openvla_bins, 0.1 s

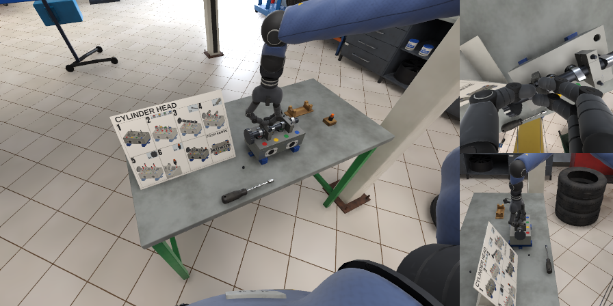R 138 -125 853, 0 65 76, 100 6 -6, 0, tips 0 -13 159, 15 12 161, -15 4 157. Base. Head -12 49. Camera 1540, 0 -65 -76

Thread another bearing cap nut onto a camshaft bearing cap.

127 128 128 128 152 156 0 128 128 128 128 128 128 128 128 128 128 128 128 128 128
